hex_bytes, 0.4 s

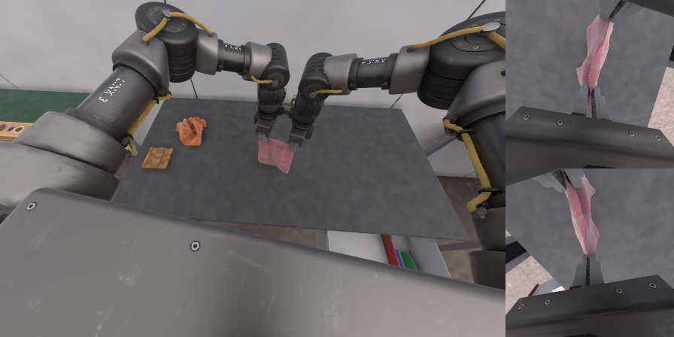R 158 525 401, 0 100 0, 37 0 93, 3. L 52 525 443, 0 100 0, -37 0 -93, 9. Base. Head 12 60. Camera 1522, 0 87 50, 100 0 0

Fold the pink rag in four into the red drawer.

800800800800800800FDE800800800800800800F288008007DE800800
